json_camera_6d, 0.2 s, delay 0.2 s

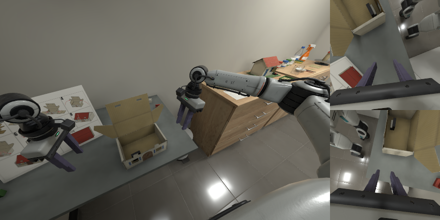R 85 73 568, -18 82 54, -50 -55 67, 40. L -353 193 431, 1 77 64, 17 63 -76, 61. Base. Camera 539, 0 -77 -64
{"right": {"position": [0.085, 0.073, 0.568], "rotation": [-0.849, 0.148, -0.507, -0.496, -0.555, 0.668], "gripper": 0.040}, "left": {"position": [-0.353, 0.193, 0.431], "rotation": [0.985, -0.118, 0.129, 0.175, 0.630, -0.757], "gripper": 0.061}, "base": [0.000, 0.000, 0.000]}

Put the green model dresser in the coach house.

{"right": {"position": [0.085, 0.073, 0.568], "rotation": [-0.849, 0.149, -0.506, -0.496, -0.555, 0.668], "gripper": 0.040}, "left": {"position": [-0.472, 0.231, 0.417], "rotation": [0.650, -0.487, 0.582, 0.760, 0.415, -0.501], "gripper": 0.061}, "base": [0.000, 0.000, 0.000]}
